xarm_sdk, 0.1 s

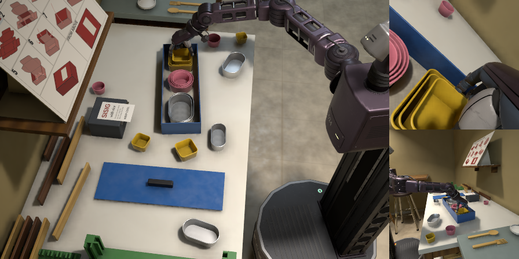R 515 -529 61, -1 -1 -100, 99 -12 -1, 48, tips 11 -4 105, 13 76 106, 5 37 53, -8 36 47, -18 35 43. Base. Camera 636 701 1196, -9 -60 -79, -99 14 0
arm.set_servo_cartesian([515.1, -528.7, 61.0, -179.6, 0.4, 83.2])
arm.set_gripper_position(505)
arm.move_thumb(11.2, -3.6, 105.1)
arm.move_index(13.0, 76.4, 105.9)
arm.move_middle(5.0, 37.4, 52.9)
arm.move_ring(-8.1, 35.7, 46.8)
arm.move_little(-18.4, 34.8, 42.5)
base.move(0.0, 0.0, 0.0)

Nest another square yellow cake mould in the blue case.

arm.set_servo_cartesian([519.3, -525.3, 61.2, -179.6, 0.4, 83.2])
arm.set_gripper_position(343)
arm.move_thumb(11.5, 14.7, 107.2)
arm.move_index(13.9, 57.1, 105.8)
arm.move_middle(5.0, 36.9, 53.5)
arm.move_ring(-8.2, 35.8, 46.6)
arm.move_little(-18.1, 34.8, 42.5)
base.move(-0.1, 0.0, 0.0)
